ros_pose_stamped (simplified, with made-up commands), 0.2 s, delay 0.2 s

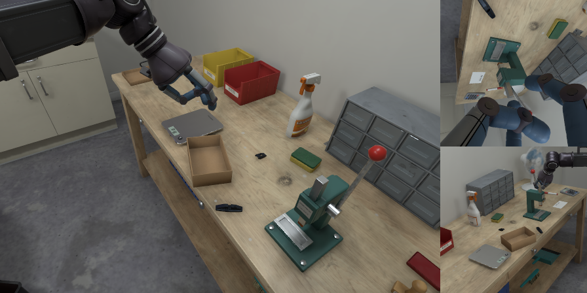R 245 -639 360, -34 -48 -81, -4 -85 52, 34, tips 0 28 103, 20 12 147, -20 12 147. Camera -171 -391 673, 61 -44 -67, -56 -83 4
pose: {position: {x: 0.2451, y: -0.6387, z: 0.3602}, orientation: {x: 0.949, y: -0.067, z: -0.163, w: 0.263}}
gripper: {position: 0.0343}
thumb: {thumb_x: 0.0000, thumb_y: 0.0284, thumb_z: 0.1027}
index: {index_x: 0.0203, index_y: 0.0120, index_z: 0.1470}
middle: {middle_x: -0.0203, middle_y: 0.0120, middle_z: 0.1470}

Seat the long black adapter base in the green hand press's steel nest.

pose: {position: {x: 0.1924, y: -0.6740, z: 0.3746}, orientation: {x: 0.893, y: -0.282, z: -0.113, w: 0.333}}
gripper: {position: 0.0334}
thumb: {thumb_x: 0.0000, thumb_y: 0.0285, thumb_z: 0.1029}
index: {index_x: 0.0203, index_y: 0.0119, index_z: 0.1468}
middle: {middle_x: -0.0203, middle_y: 0.0119, middle_z: 0.1468}
